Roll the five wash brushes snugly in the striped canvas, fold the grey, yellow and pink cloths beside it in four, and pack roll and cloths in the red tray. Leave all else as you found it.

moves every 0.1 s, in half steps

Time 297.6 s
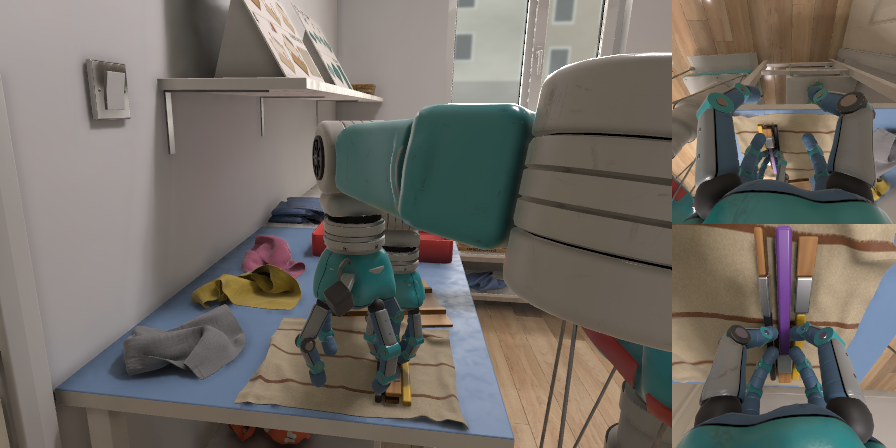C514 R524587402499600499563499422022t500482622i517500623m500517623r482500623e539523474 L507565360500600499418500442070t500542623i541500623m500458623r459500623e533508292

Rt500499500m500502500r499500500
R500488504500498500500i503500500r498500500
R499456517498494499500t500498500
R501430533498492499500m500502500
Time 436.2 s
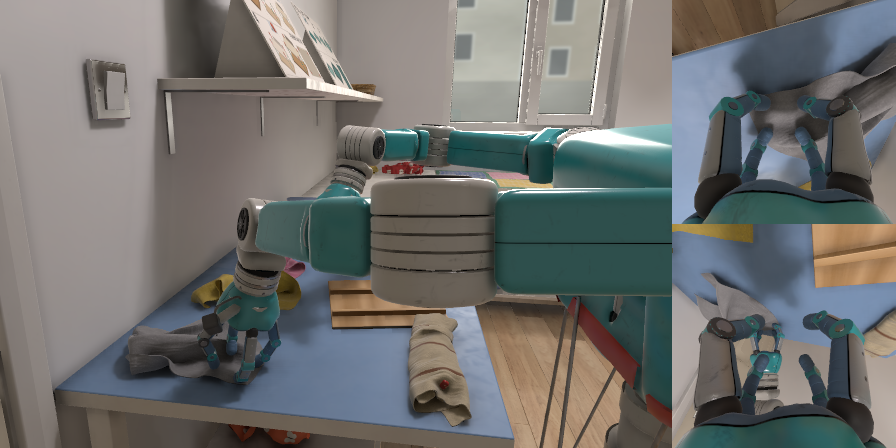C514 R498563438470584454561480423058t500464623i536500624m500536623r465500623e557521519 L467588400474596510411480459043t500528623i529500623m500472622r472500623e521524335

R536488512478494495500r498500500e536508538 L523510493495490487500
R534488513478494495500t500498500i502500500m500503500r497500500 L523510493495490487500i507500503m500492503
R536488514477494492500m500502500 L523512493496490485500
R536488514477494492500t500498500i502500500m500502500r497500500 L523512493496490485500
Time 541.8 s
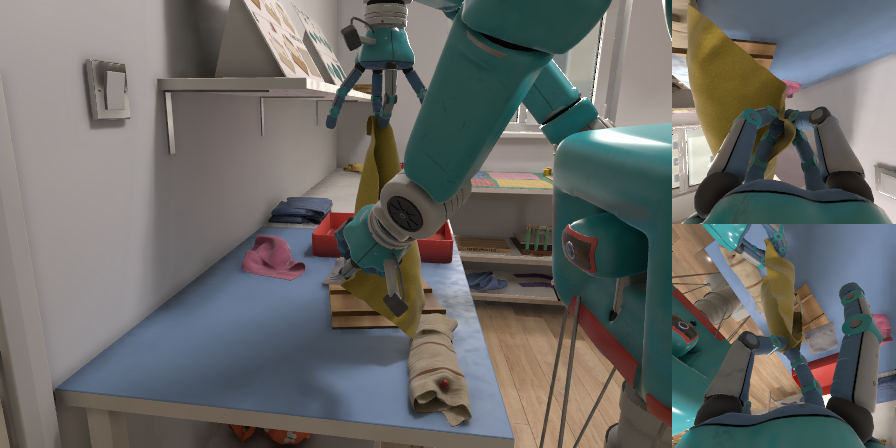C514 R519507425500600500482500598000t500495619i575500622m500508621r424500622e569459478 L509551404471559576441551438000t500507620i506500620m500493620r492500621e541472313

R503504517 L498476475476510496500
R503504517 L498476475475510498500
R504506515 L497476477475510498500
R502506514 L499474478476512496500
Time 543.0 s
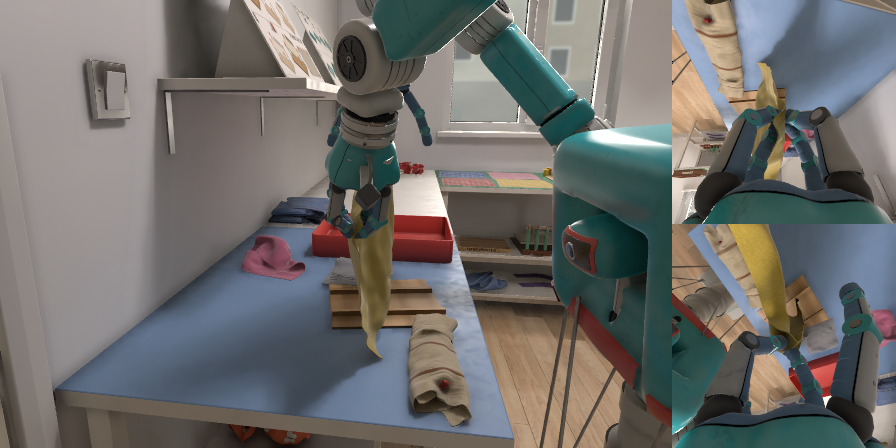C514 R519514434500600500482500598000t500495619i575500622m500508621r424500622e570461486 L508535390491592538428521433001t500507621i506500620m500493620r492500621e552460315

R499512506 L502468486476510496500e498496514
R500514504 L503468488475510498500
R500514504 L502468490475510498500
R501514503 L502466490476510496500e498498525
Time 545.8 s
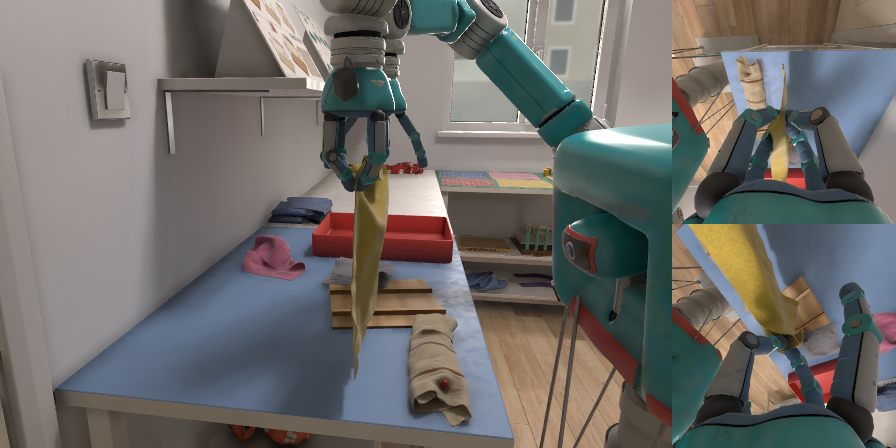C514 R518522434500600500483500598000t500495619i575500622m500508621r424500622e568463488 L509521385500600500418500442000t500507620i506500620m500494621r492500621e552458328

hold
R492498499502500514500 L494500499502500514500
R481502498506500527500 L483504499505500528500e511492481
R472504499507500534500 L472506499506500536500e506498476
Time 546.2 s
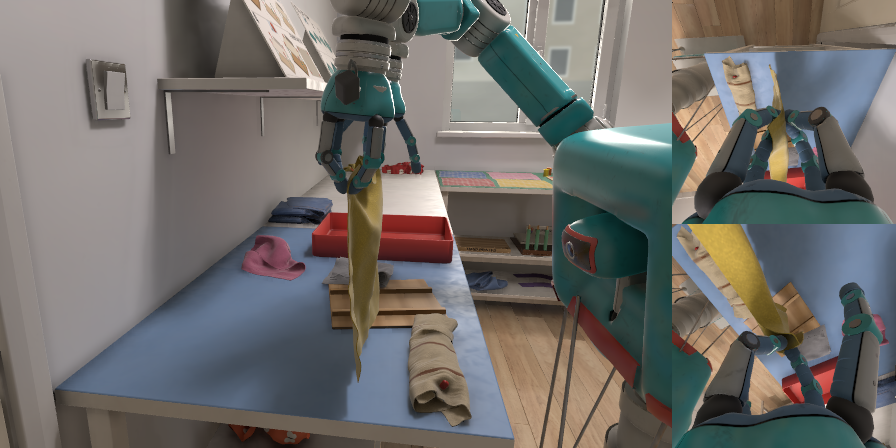C514 R515523434487599502483495598000t500495619i575500622m500508621r424500622e569461488 L506522385487599502419491442000t500507620i505500620m500494621r492500621e553457326

R463508499506500536500 L462508501506500536500e503500484
R455510502505500537500 L455510502506500536500e501500487
R455510502507500538500 L453510501507500538500e499502488
R453510501507500538500 L452512500507500538500e499502493
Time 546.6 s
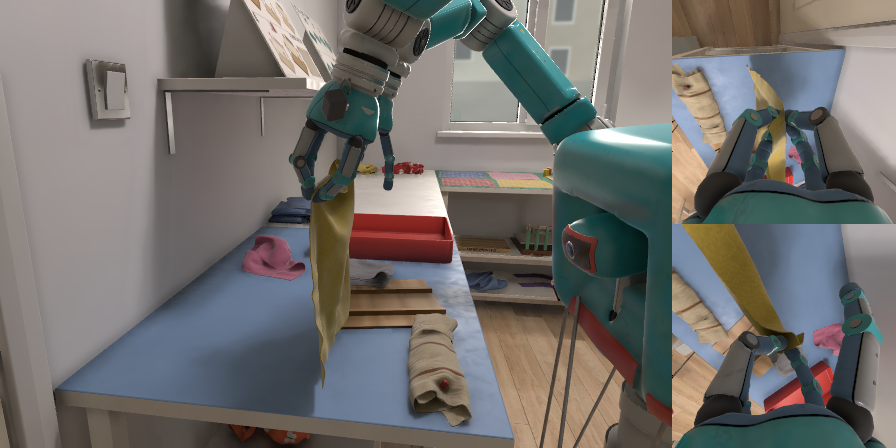C514 R505526435461592507485486598000t500495619i575500622m500508621r424500622e571459486 L495525385461592506424472441000t500507620i505500620m500494621r492500621e554457323

R449512501507500538500 L449512501507502538500e495504498
R446514502506500536500 L447512505505502537500e486512498
R446514502506500536500 L447516505505500537500e477520497
R446514504507500538500e487504475 L446516504507500538500
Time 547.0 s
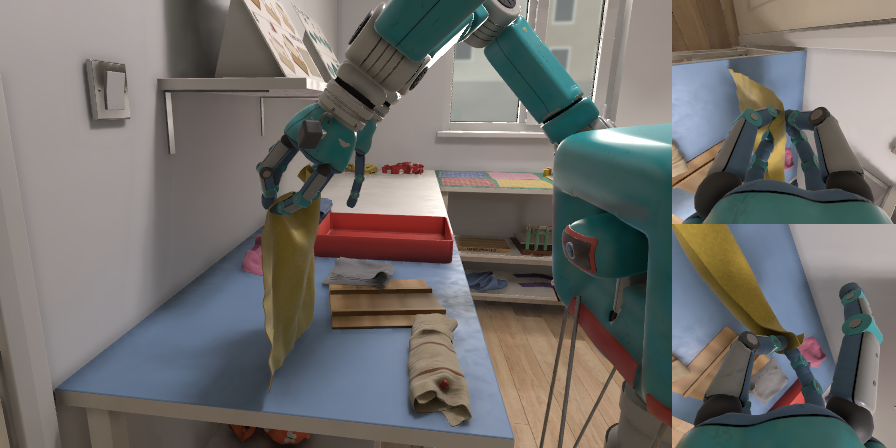C514 R492529435438577511490478597000t500495619i575500622m500508621r424500622e570458481 L483528386438577510434455440000t500507620i505500620m500494621r491500621e551460322

R448514503507500538500e470524493 L446512502508500536500e480516506
R448514503507500534500e436572540 L447510505506502536500r527500480e471528500
R446512504505500533500e420608567 L446514504507500534500e462540496
R443508510503502532500e432604555 L447514505506500531500e459544493
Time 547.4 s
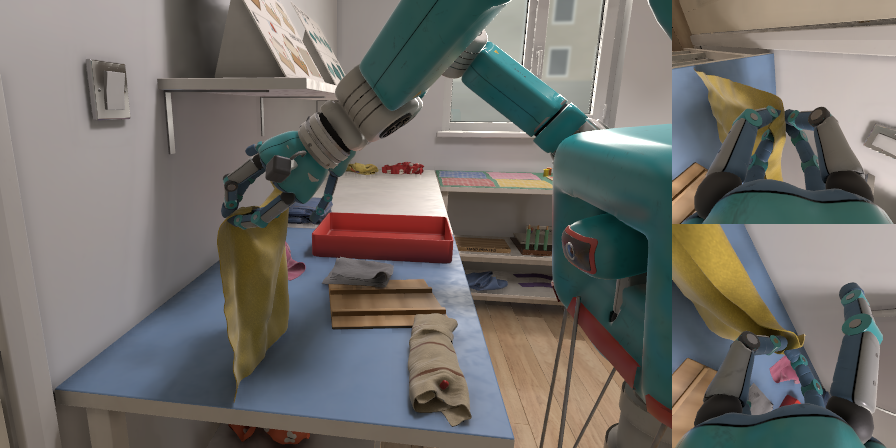C514 R480532436421560514496473596000t500495619i575500622m500508621r424500622e559472486 L470531387421559514447443437000t500507620i505500620m500494621r491500621e545465323

R451504507505502528500e452582529 L455508504504500526500e458548490
R458504501505500522500e465562511 L461504500504500521500t500484489e464548488
R460506502503500517500e474548504 L461506500503500517500
R465504504e481540504 L464506502
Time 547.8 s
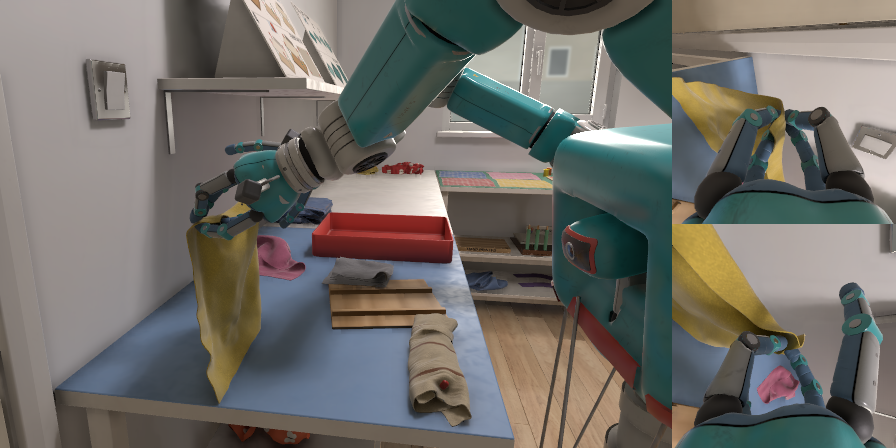C514 R470534437413547515500470595000t500495619i575500622m500508621r424500622e551486490 L461533387413547515455438436000t500507620i505500620m500494621r491500621e537475321

R472504505e484536506 L472504505
R479502504e487532505 L479502504
R481502503e489528504 L483502503
R488504503e492522503 L488504503
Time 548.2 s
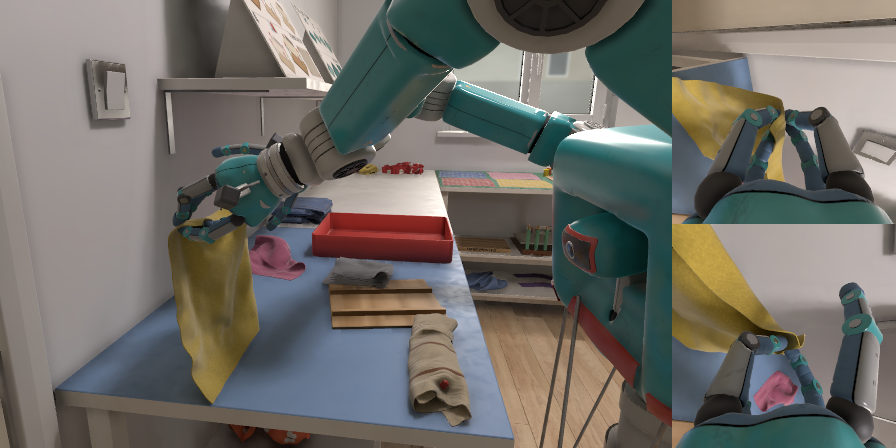C514 R465535437413547515500470595000t500495619i575500622m500508621r424500622e548493491 L456534388413547515455438436000t500507620i505500620m500494621r491500621e535477323

R492504503e494520504 L491504500
R496502500e495516502 L496504500
R497506501e494520504 L500506500
R502506501e495520506 L502506501e494512495
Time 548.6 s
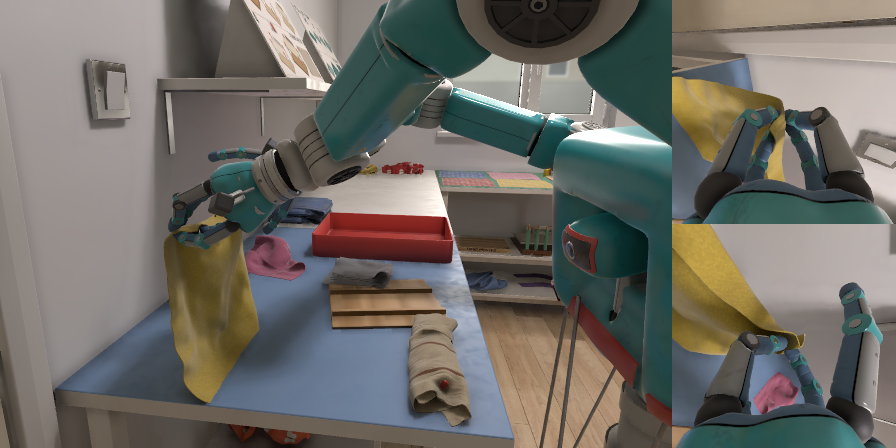C514 R464537438413547515500470595000t500495619i575500622m500508621r424500622e546497492 L455536388413547515455437436000t500507620i505500620m500494621r491500621e534479324

R504508500e495520506 L504508500e491518491
R510510498e495520506 L508510497e492518488
R514510498e497520507 L514508498e494514484
R521512498e497526512 L521512496e496508489
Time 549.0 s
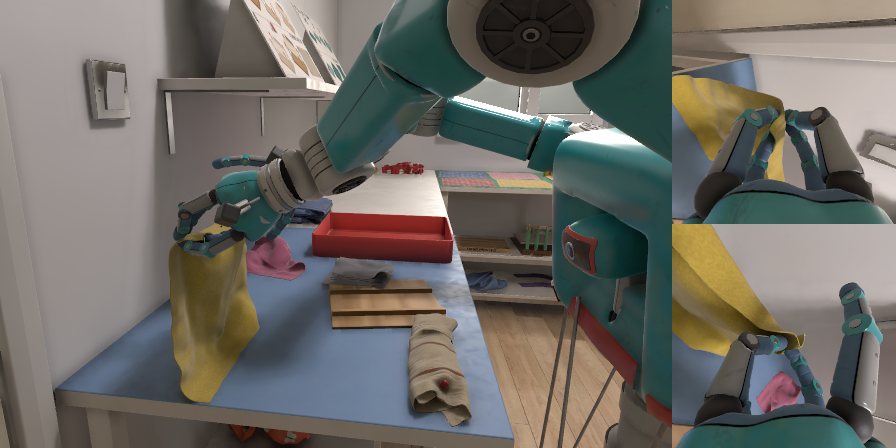C514 R466540437413547515500470595000t500495619i575500622m500508621r424500622e546501493 L457539388413547515455438436000t500507620i505500620m500494621r491500621e533482321

R526514496499500497500e497528512 L526514496499500497500
R531518494500500491500e497532512 L531518494500500491500
R536522494499500487500e496534509 L536520494498500486500
R538524493497500483500e496540509 L538522493497500483500
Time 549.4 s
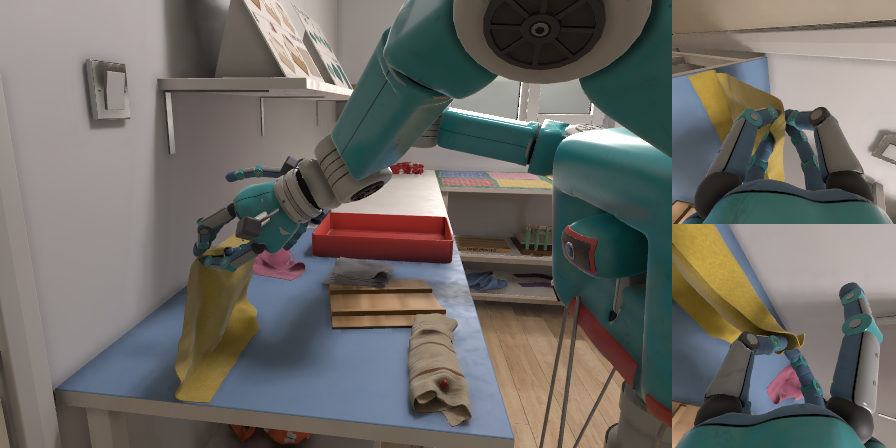C514 R473545436417553515498471596000t500495619i575500622m500508621r424500622e545507496 L464543387417554514451440437000t500507620i505500620m500494621r491500621e533481320

R540528494496500479500e497536507 L543528493496500479500
R540534494496500474500e498530505 L543534493495500476500
R541534492494500473500e499514502 L541534492494500473500
R543536493493500471500e499512502 L541536492494500469500r527500479
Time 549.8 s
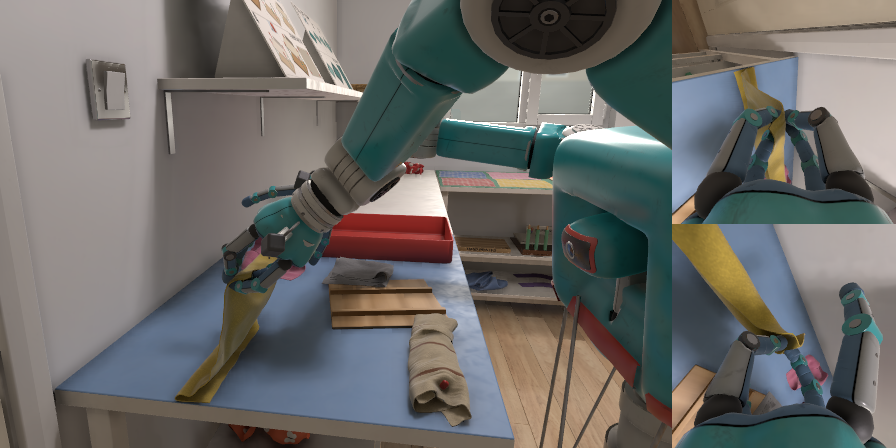C514 R482552435428568512493475597000t500495619i575500622m500508621r424500622e545514497 L472551385428568512440448439000t500507621i505500620m500494621r492500621e534480319

R543534493494500469500e498512499 L543534493494500469500
R543540493495500467500e498514499 L543538491495500467500
R541536492494500469500 L543534493495500467500
R543538491494500469500 L543536493495500467500
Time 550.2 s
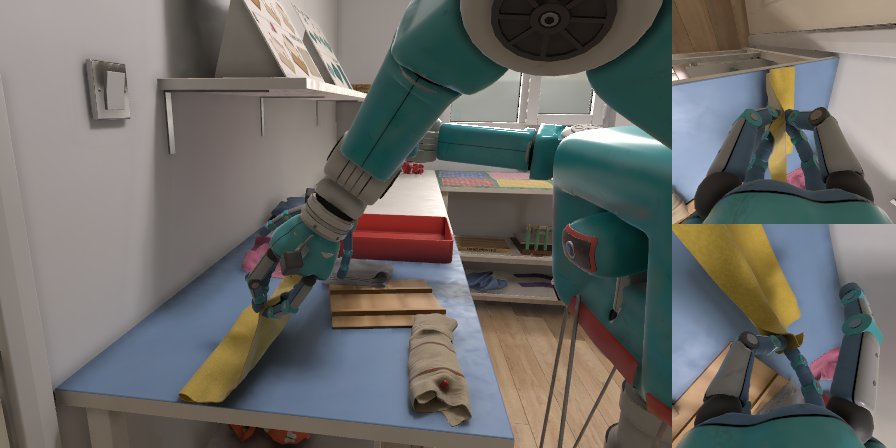C514 R491561433446584509488481597000t500495619i575500622m500508621r424500622e544516497 L482560383447584509429462440000t500507621i505500620m500494621r492500621e534480319

R543538493495500467500 L543540493492500468500
R539534491493500466500 L541536492492500468500
R538532493493500466500 L540532494494500469500
R536528494495500472500 L536526494495500472500i477500482
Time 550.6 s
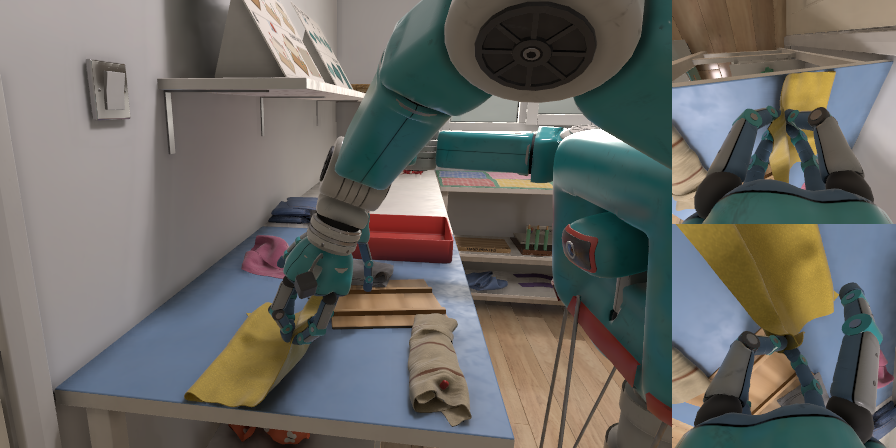C514 R500570432468595506484489598000t500495619i575500622m500508621r424500622e544521497 L491569382467594505422476442000t500507621i505500620m500494620r492500621e532484319

R531524494497500477500 L531524494496500474500
R519514497498500486500 L519512496
L507502499500500496500
hold
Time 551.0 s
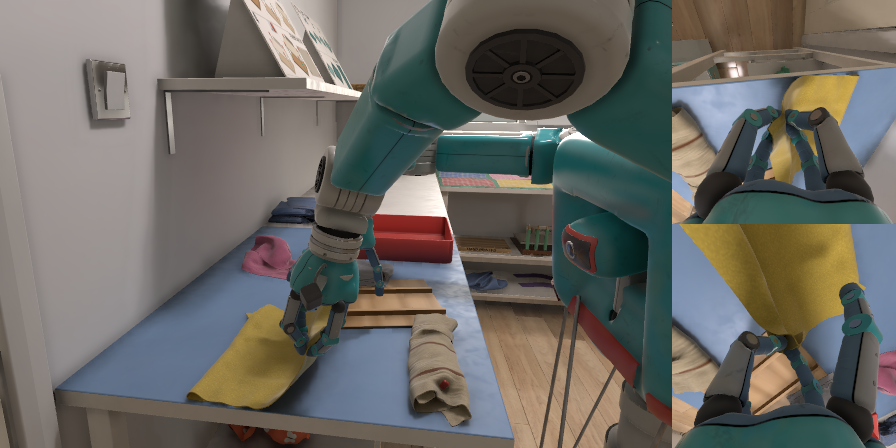C514 R503573431477597504483492598000t500495619i575500622m500508621r424500622e544523496 L494571381476597504420483442000t500507621i505500620m500494620r492500621e530487319

hold
hold
R510494498499500497500 L511494496499500497500
R519492496498500495500 L520492494499498493500
R524490495499500493500 L522490495498498490500
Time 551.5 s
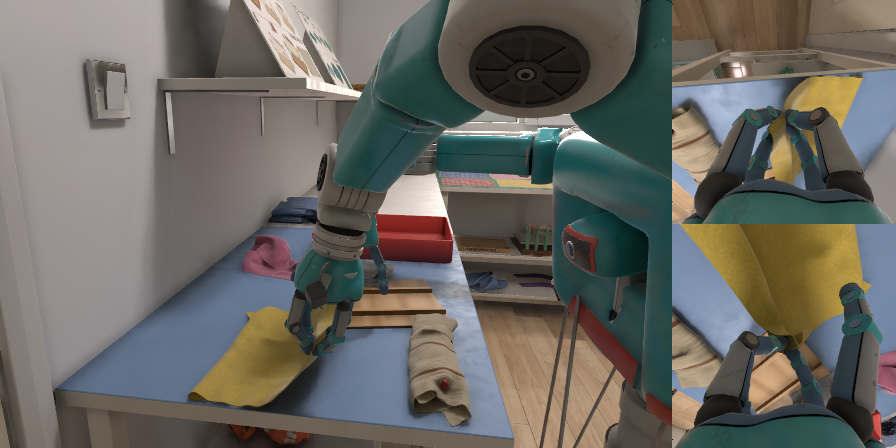C514 R506572431479598503483493598000t500495619i575500622m500508621r424500622e544523496 L496571381479598503420485442000t500507621i505500620m500494620r492500621e531486318

R524492495500500491500 L523490497498500490500
R522492495500500491500 L523490497498500490500
R524494495498500490500 L524494495498500490500
R523496497497500492500 L524496495500500491500
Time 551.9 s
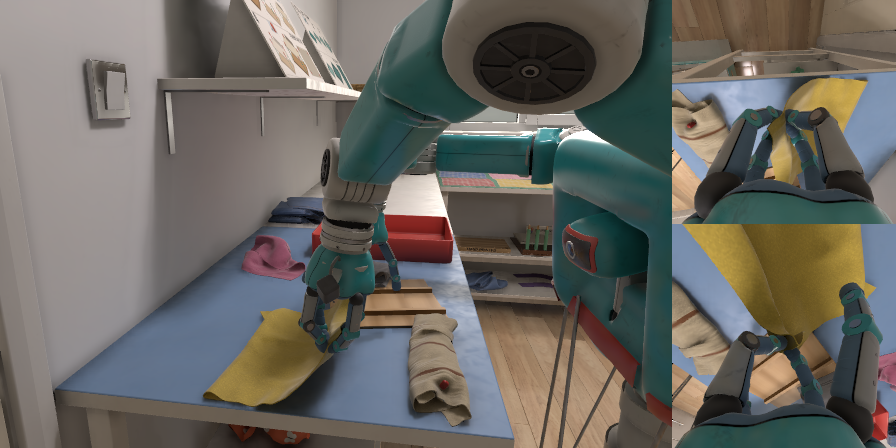C514 R511571430486599502483495598000t500495619i575500622m500508621r424500622e544523496 L501570380486599502419490442000t500507621i505500620m500494620r492500621e531486317

R521498498497500492500 L521496496500500491500
R512496497 L512496497
R505496498501500498500
hold
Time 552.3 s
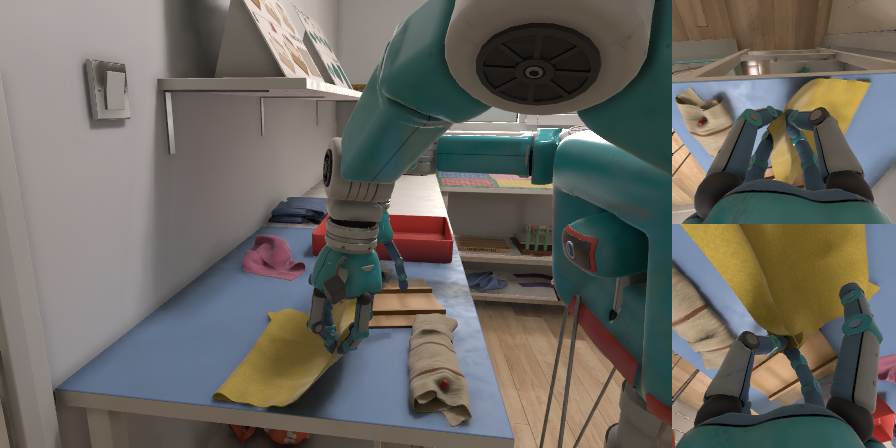C514 R513571429489599502482496598000t500495619i575500622m500508621r424500622e544523497 L503570379490599502419493442000t500507621i505500620m500494620r492500621e531486316

hold
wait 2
R488490503502500510500 L487488505501500512500
R471480507504500521500 L470480509503500523500
R459472508505500528500e501474503 L459474508505500528500
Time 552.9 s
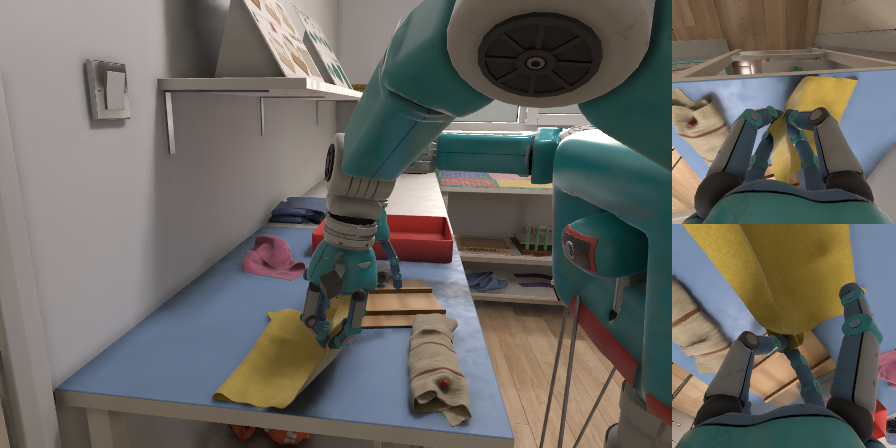C514 R509569430482598503483493598000t500495619i575500622m500508621r424500622e544522497 L500568380481598503420487442000t500507621i505500620m500494620r492500621e532485317

R452468509506500531500 L450470509506500531500e510480507
R448464510507500534500 L446464509506500536500e512476508
R448458510505500537500 L447458511505502537500e512476508
R450456509507500538500 L452456509505502537500
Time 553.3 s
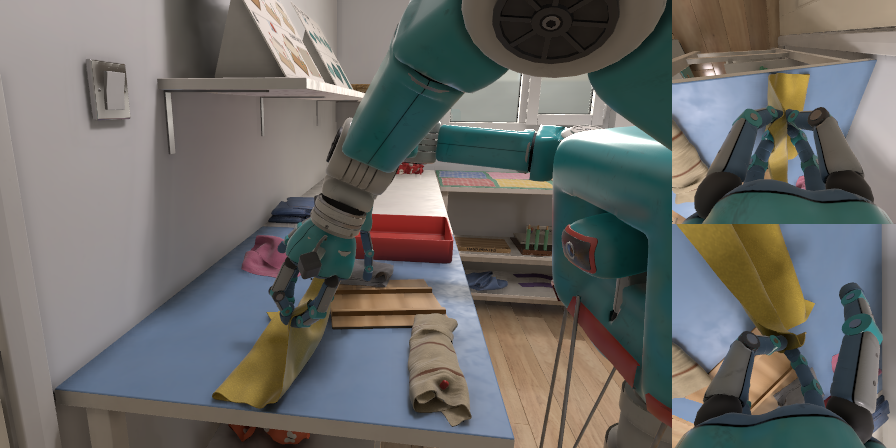C514 R497562432458591507485485598000t500495619i575500622m500508621r424500622e544516497 L488561382458591507425470441000t500507621i505500620m500494620r492500621e534480318

R450452509507500538500 L450454509507500538500
R453452508505500537500 L452452509508500536500
R454450510505500537500 L452450509508500536500
R457450509506500536500 L455450508506500536500
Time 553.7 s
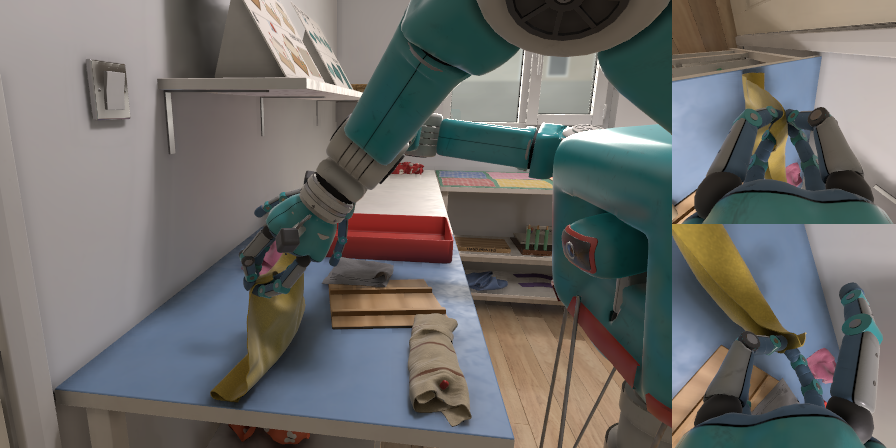C514 R486552434435575511490478597000t500495619i575500622m500508621r424500622e545513497 L477551384436576511435454440000t500507621i505500619m500494620r492500621e536478319

R457450507507500534500 L457450507506500536500
R462452507506502531500 L462450507506500531500e503496503
R464452508505502528500e502482496 L463452505505500528500e502496505
R469454506505500524500 L466454507505500524500e500498504
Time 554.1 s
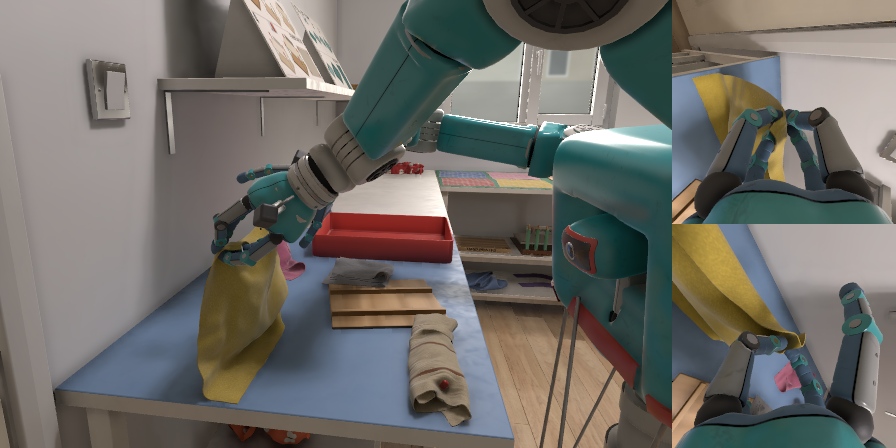C514 R477542436420558514497472596000t500495619i575500622m500508621r424500622e545510497 L467541386420558514447442438000t500507621i505500619m500494620r492500621e536477319

R473454506504500519500 L472456505504500521500
R476462505504500515500 L476462505503500517500
R481466504501500512500 L481468504501500512500
R486472502 L486474502
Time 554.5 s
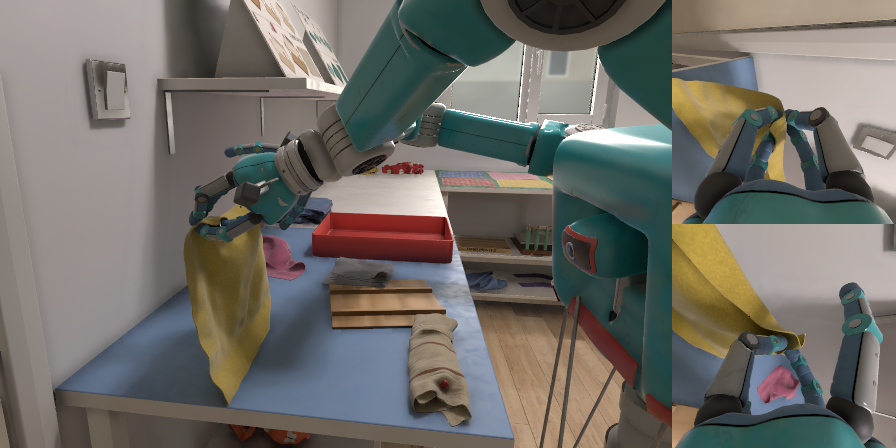C514 R471534437414548515500470595000t500495619i575500622m500508621r424500622e545507496 L461533387413548515455438436000t500507621i505500619m500494620r492500622e536477319

R490478502 L490478502
R496486500 L495484502
R498492499 L497490501
R500494500
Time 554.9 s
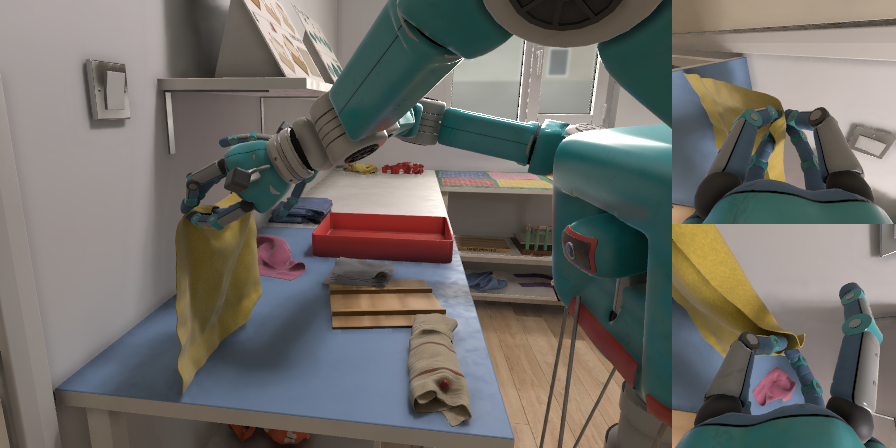C514 R469531437413547515500470595000t500495619i575500622m500508621r424500622e545507495 L459530387413547515455437436000t500507621i505500619m500494620r492500622e536476320

hold
L503496499
hold
hold
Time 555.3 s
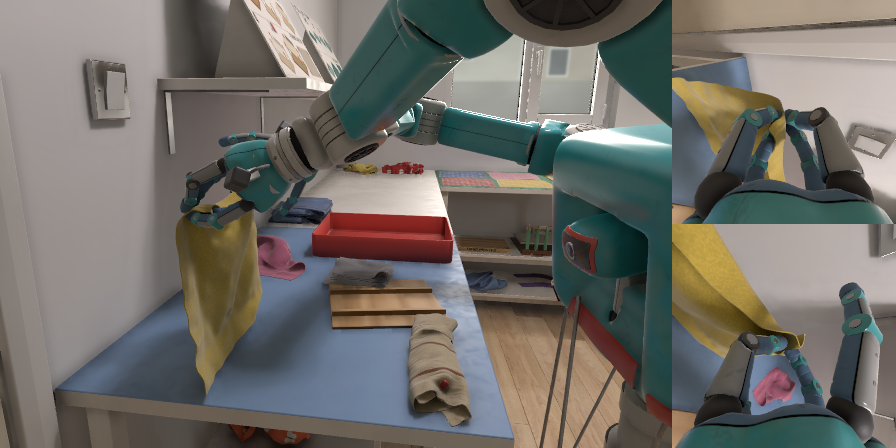C514 R469531437413547515500470595000t500495619i575500622m500508621r424500622e545506495 L460530387413547515455437436000t500507621i505500619m500494620r492500622e536476320

hold
hold
hold
hold
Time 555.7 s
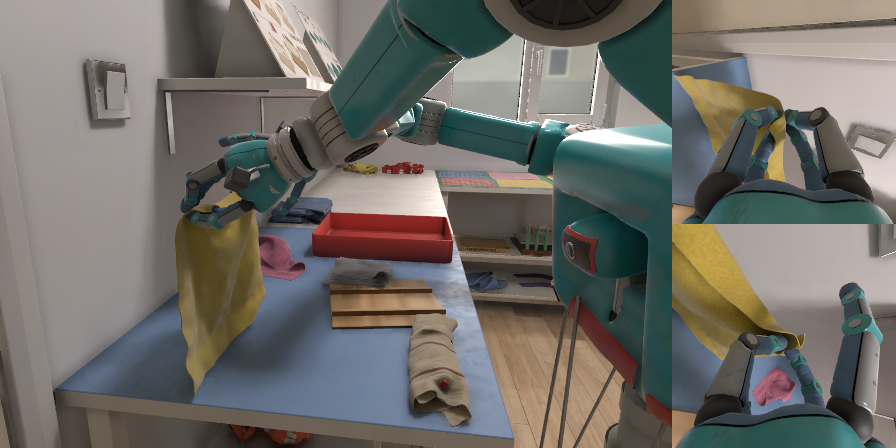C514 R469531437413547515500470595000t500495619i575500622m500508621r424500622e545506495 L460530387413547515455437436000t500507621i505500619m500494620r492500622e536476320

hold
hold
hold
hold
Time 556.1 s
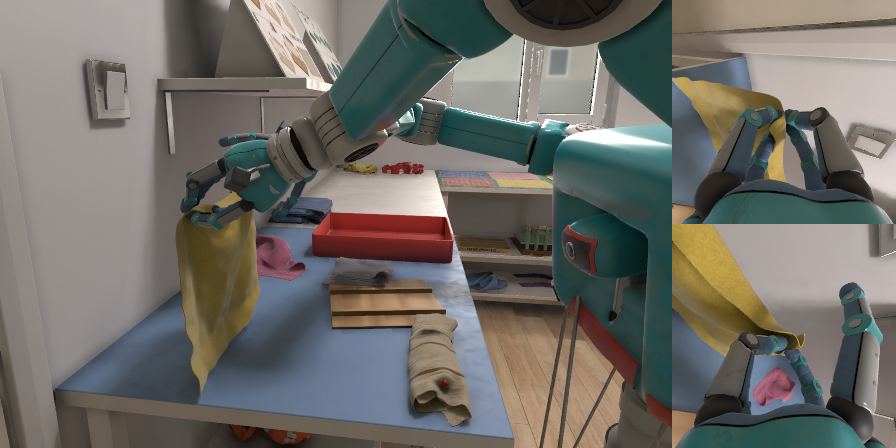C514 R469531437413547515500470595000t500495619i575500622m500508621r424500622e545506495 L460530387413547515455437436000t500507621i505500619m500494620r492500622e536476320

hold
hold
hold
hold
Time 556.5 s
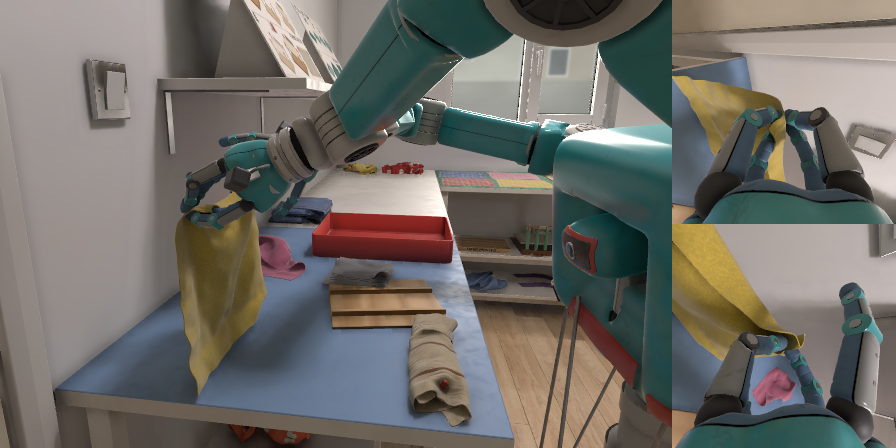C514 R469531437413547515500470595000t500495619i575500622m500508621r424500622e545506495 L460530387413547515455437436000t500507621i505500619m500494620r492500622e536476320

hold
hold
hold
hold
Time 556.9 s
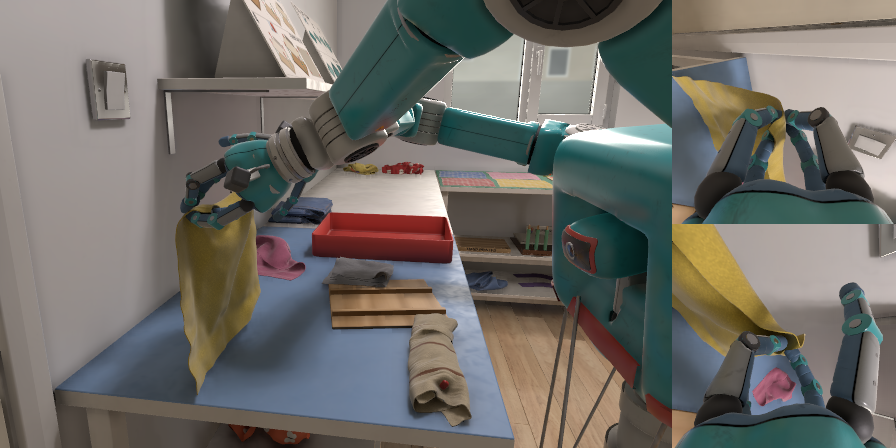C514 R469531437413547515500470595000t500495619i575500622m500508621r424500622e545506495 L460530387413547515455437436000t500507621i505500619m500494620r492500622e536476320

hold
hold
hold
hold
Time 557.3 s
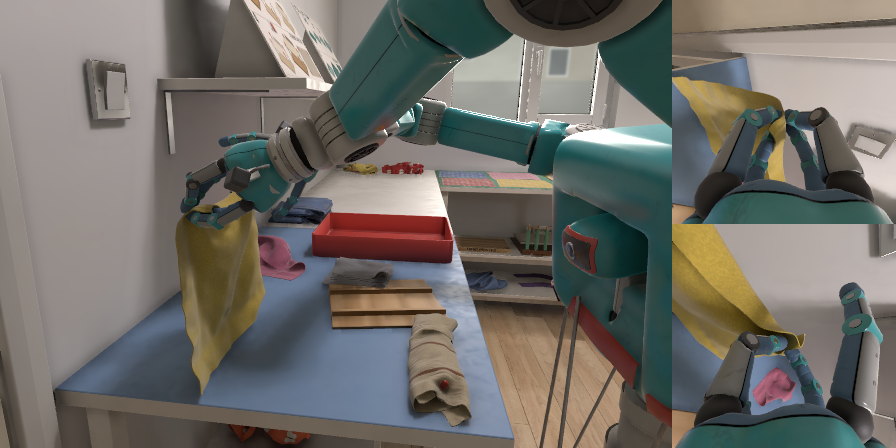C514 R469531437413547515500470595000t500495619i575500622m500508621r424500622e545506495 L460530387413547515455437436000t500507621i505500619m500494620r492500622e536476320

hold
hold
hold
hold
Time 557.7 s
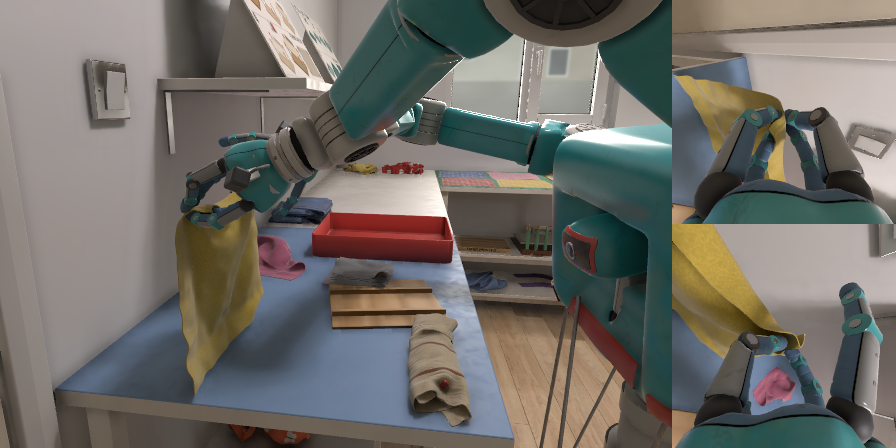C514 R469531437413547515500470595000t500495619i575500622m500508621r424500622e545506495 L460530387413547515455437436000t500507621i505500619m500494620r492500622e536476320

hold
hold
hold
hold
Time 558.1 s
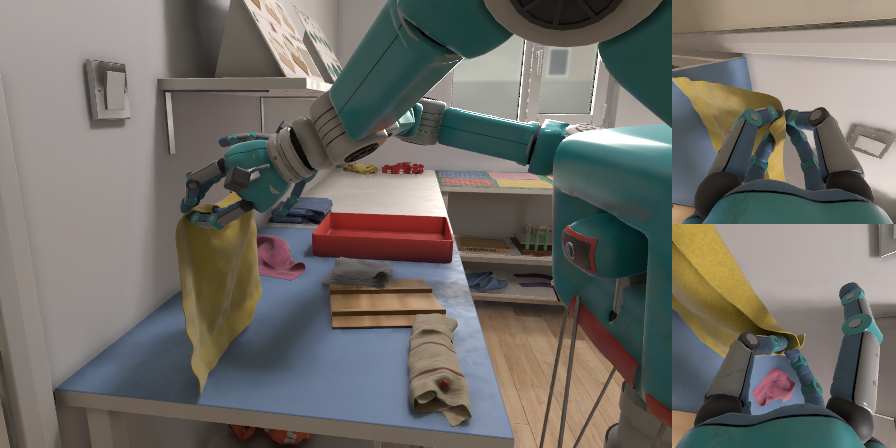C514 R469531437413547515500470595000t500495619i575500622m500508621r424500622e545506495 L460530387413547515455437436000t500507621i505500619m500494620r492500622e536476320

hold
hold
hold
hold
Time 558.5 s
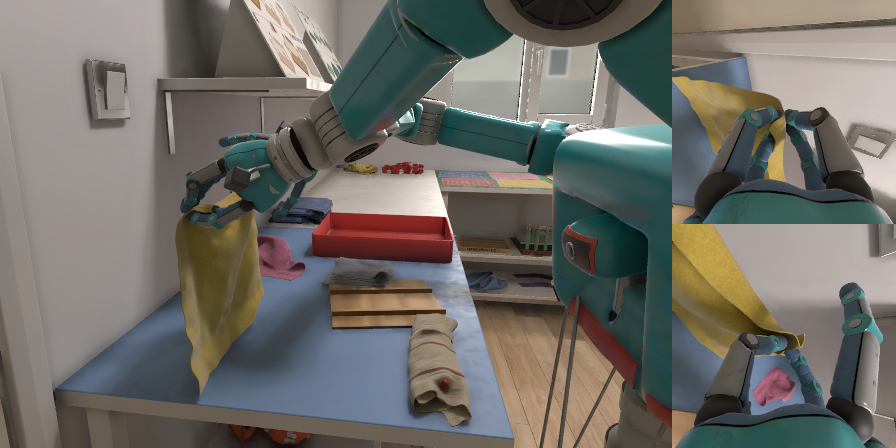C514 R469531437413547515500470595000t500495619i575500622m500508621r424500622e545506495 L460530387413547515455437436000t500507621i505500619m500494620r492500622e536476320

hold
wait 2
R512498499 L512496499
R521498496499500497500 L521498496502500496500e507490494
R528500495499500493500 L529500493501500492500e511486494
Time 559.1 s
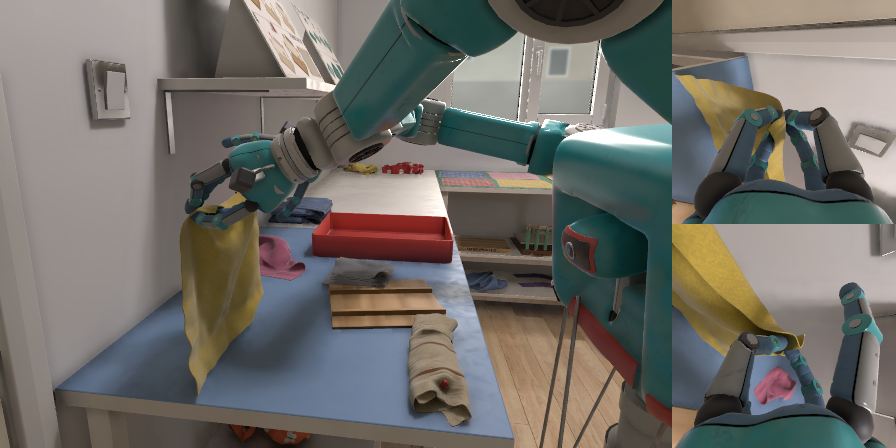C514 R471531437414548515500470595000t500495619i575500622m500508621r424500622e545506496 L461530387414548515454438436000t500507621i505500619m500494620r492500622e537476319

R534504493499500488500 L534502493499500488500
R538510493498500484500e503494503 L536508492496500485500
R540512494497500481500e503494503 L540514494497500483500
R540520494496500479500e501500503 L541520492496500481500
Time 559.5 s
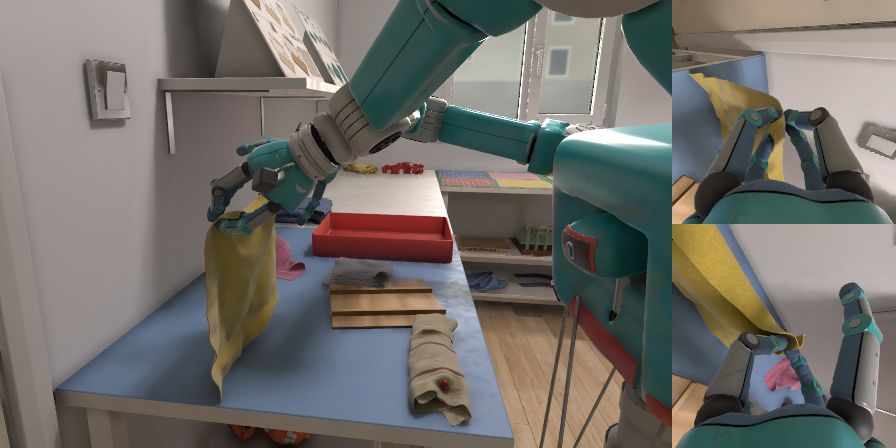C514 R478534435419557514497472596000t500495619i575500622m500508621r424500622e546505497 L469532386419557514448442437000t500507621i505500619m500494620r492500622e539473317

R538528493497500477500e500502500 L541528492495500476500
R536534492495500476500 L538532493496500474500
R538538493494500473500 L540538494495500472500
R541536492494500473500 L540536494494500473500
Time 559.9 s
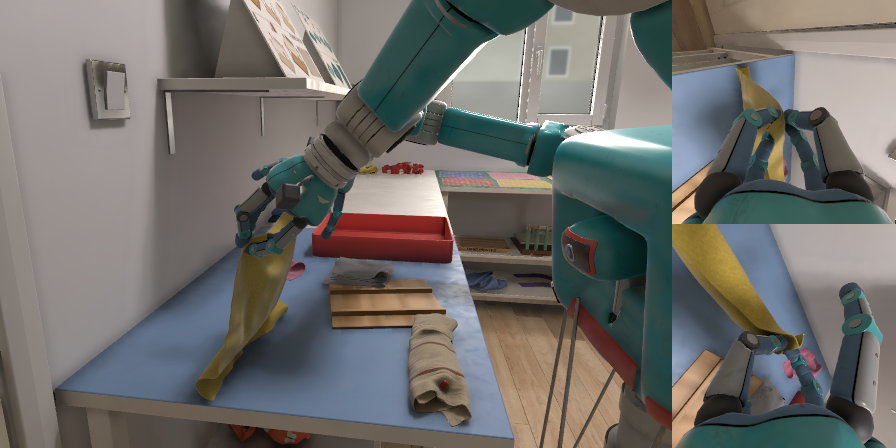C514 R486541434431571512492476597000t500495619i575500622m500508621r424500622e546507497 L477540384431572512438451439000t500507621i505500619m500494620r492500622e540473316

R543540493495500472500 L543540493494500473500
R541540492495500472500 L541540492495500472500
R538540493495500472500 L540540494495500472500e492506503
R540540494493500471500 L540540494495500472500
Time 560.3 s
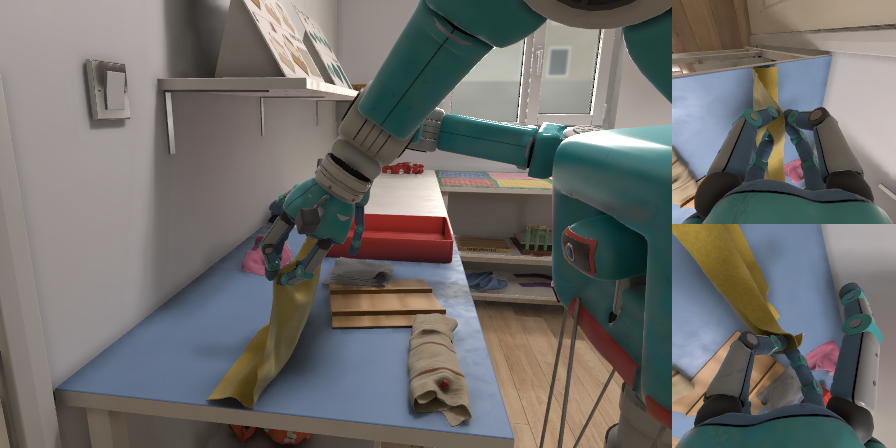C514 R495551432447584510488481597000t500495619i575500622m500508621r424500622e545511497 L486549383447584509429462441000t500507621i505500619m500494620r492500622e539475316

R540540494494500469500 L541540492494500469500
R540542494494500469500 L541540492494498469500
R538538493495500472500 L538538493495498472500
R538536493495500472500 L539534496495500472500
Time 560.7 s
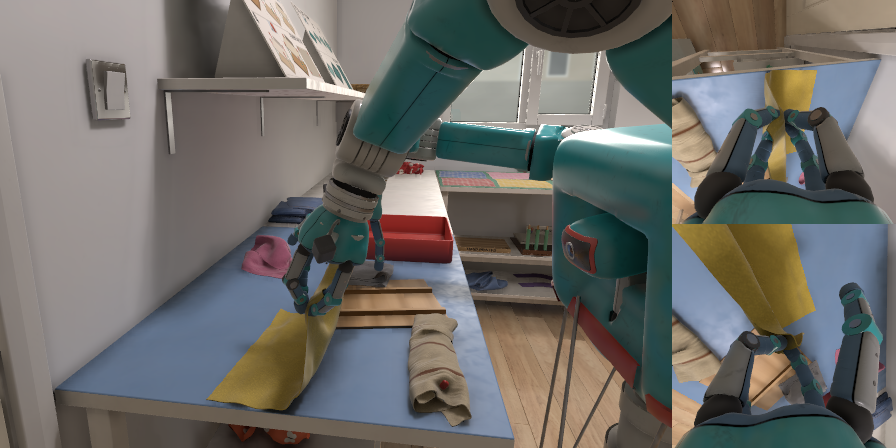C514 R504560431467594506485489598000t500495619i575500622m500508621r424500622e544516497 L495559381467594506423476441000t500507621i505500620m500494620r492500621e536478316

R534532493494500473500 L536530494495500472500
R528526495495500476500 L528526495495500476500
R523520497497500481500 L522522495497500481500
R514510498498500490500 L514510498499500488500
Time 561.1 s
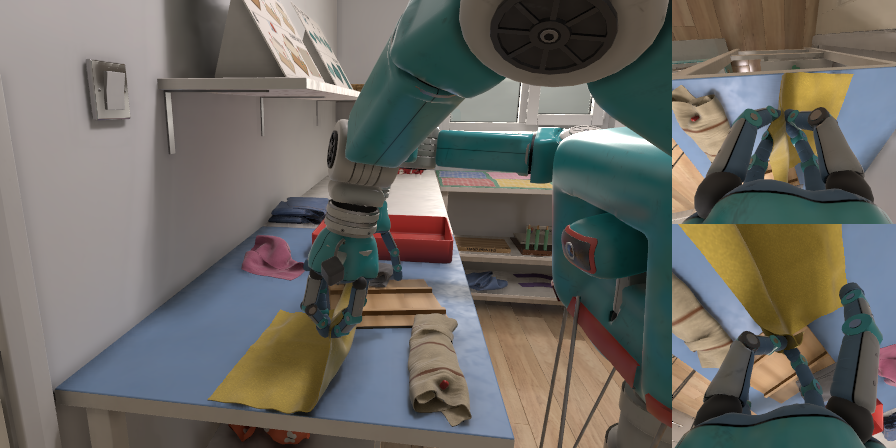C514 R511567430485599503483494598000t500495619i575500622m500508621r424500622e544520497 L502565380484599503419489442000t500507621i505500619m500494620r492500621e533483317

hold
hold
hold
hold
hold
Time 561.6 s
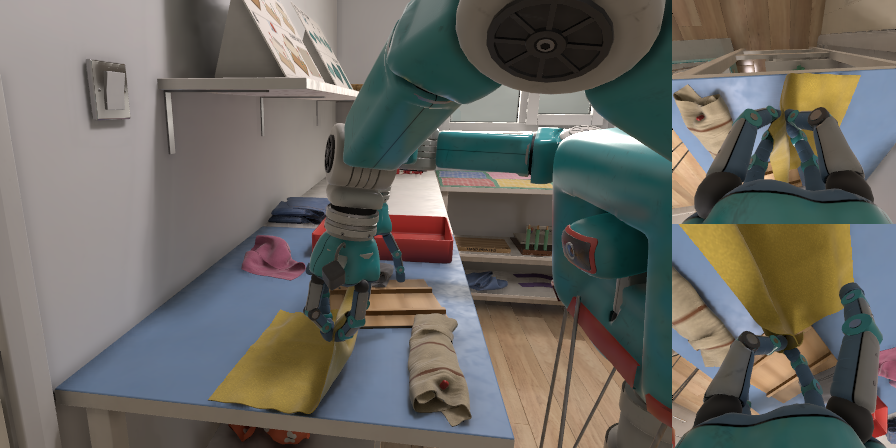C514 R511567430486599502483495598000t500495619i575500622m500508621r424500622e544521497 L502566380486599503419490442000t500507621i505500619m500494620r492500621e533483317

R491494500501498498500 L490496502
R477494503500498496500 L477498503499502497500
R465502504498502495500 L463506505498502495500
R461514509498504495500 L455516508498500495500
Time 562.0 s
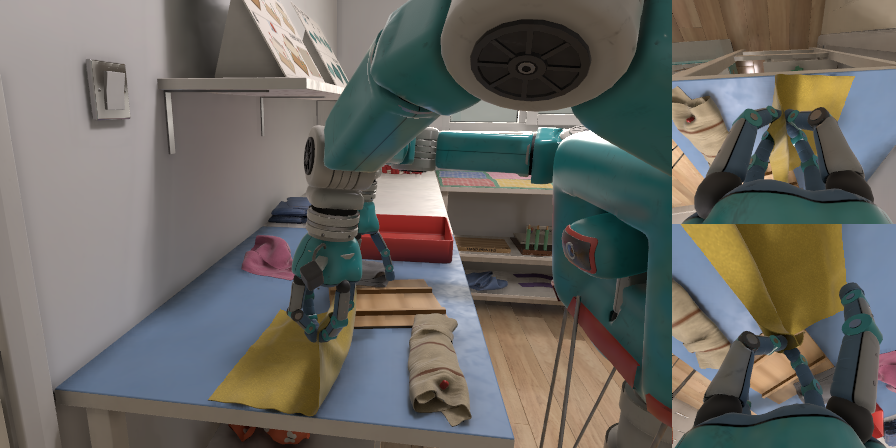C514 R506568430489599502483496599000t500495619i575500622m500508621r424500622e543521495 L496567381489599502419492443000t500507621i505500619m500494620r492500621e531486318

R458524512499504493500 L451524511499500493500
R456530511499504493500 L450530513499500493500
R456536511498506495500e493514482 L449536512499500493500
R456538511498506495500 L449538512500500496500
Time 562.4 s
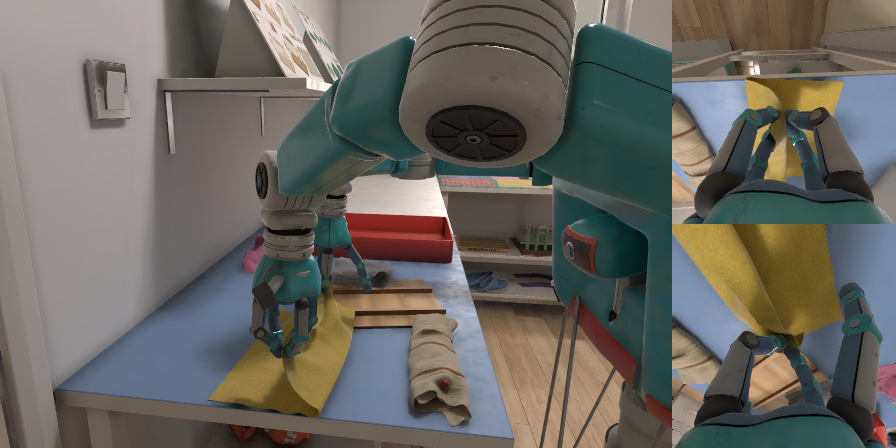C514 R496576433494600501487498599000t500495619i575500622m500508621r424500622e542525492 L485575383494600501418496443000t500507621i505500620m500494620r492500621e526495325

R456538511500506496500 L449540512500500496500
R457538509499504497500 L449538512499500497500
R460536511499504497500 L451536511499500497500
R462534512499504497500 L456532511500500496500
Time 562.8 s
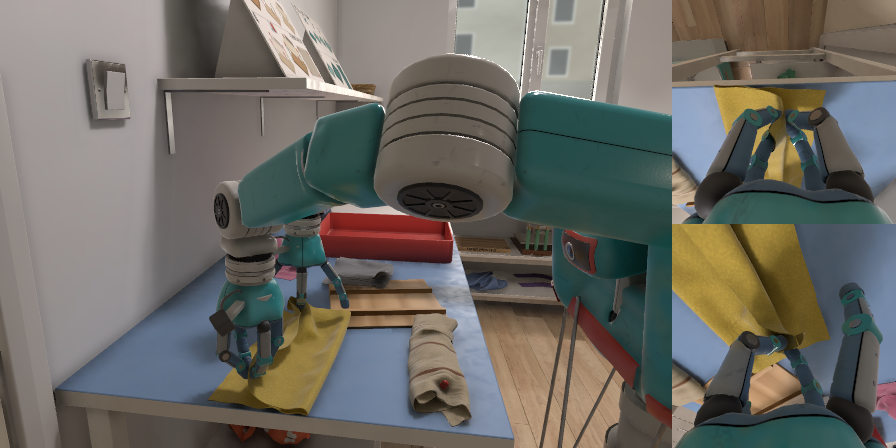C514 R487584435498600501490499599000t500495619i575500622m500508621r424500622e541529486 L474583386497600501418498443000t500507621i505500620m500494620r492500621e523506334

R468524508500504496500 L464524508500500496500
R475516506500504496500 L473516508499500497500
R483508503 L482508505
R490504502 L488504503
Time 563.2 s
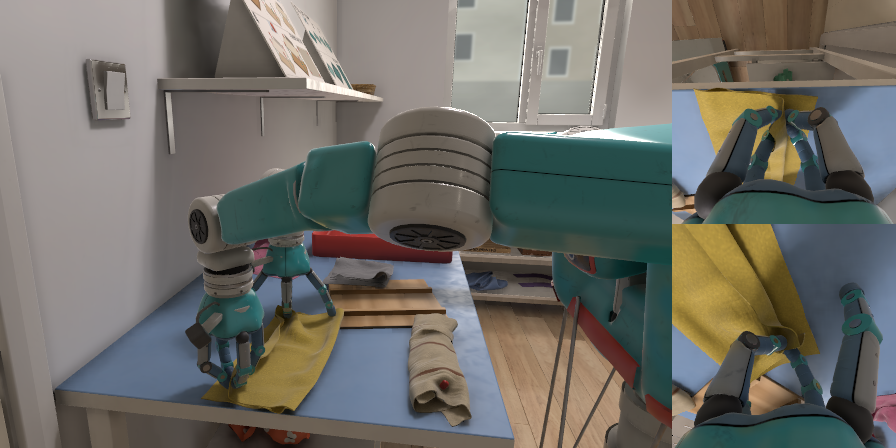C514 R482588436500600501492499600000t500495619i575500622m500508621r424500622e540531481 L469587387500600500418500443000t500507621i505500620m500494620r492500621e522515341

R496500500 L493500501
hold
hold
hold
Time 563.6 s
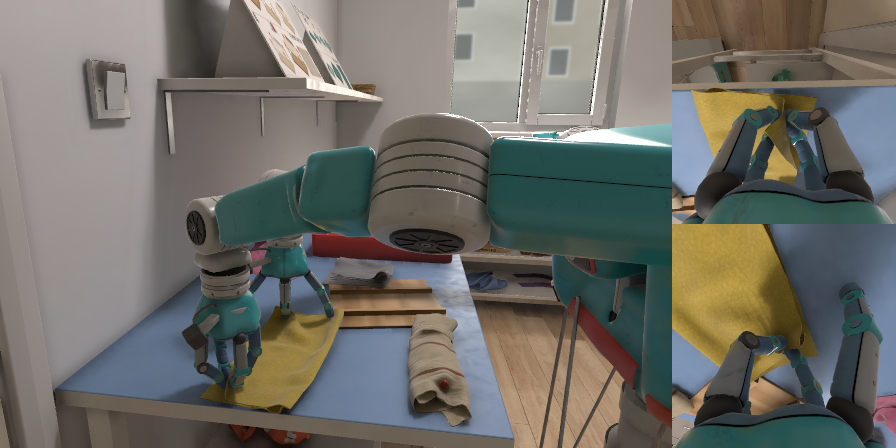C514 R481588436500600501492499600000t500495619i575500622m500508621r424500622e540531480 L468587387500600500418500443000t500507621i505500620m500494620r492500621e522516342

hold
hold
hold
R502498501498502499500
R501500503498506499500t500510494i503500499m500479485r497500499 L501498498t500487491i481500487m500520485r523500484
